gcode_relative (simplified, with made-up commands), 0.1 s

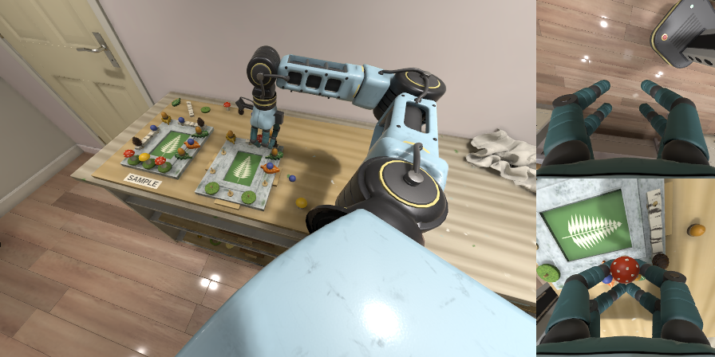R 404 -366 952, 0 -1 -100, 27 -96 1, 12, tips 18 -15 130, 19 13 130, -19 7 128, -19 -6 128. L 311 400 970, 0 0 -100, -78 -63 0, 39, tips 19 27 131, 19 -28 131, -19 -28 131, -19 28 131. Base. Head -47 53. Camera 102 -54 1343, 41 -44 -80, -73 -68 0

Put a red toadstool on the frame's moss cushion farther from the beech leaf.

T1 G91 G1 X1.8 Y23.7 Z-2.7 A0.1 B0.0 C-0.3 S0.0
T2 G91 G1 X0.0 Y0.0 Z0.0 A0.0 B0.0 C0.0 S39.4
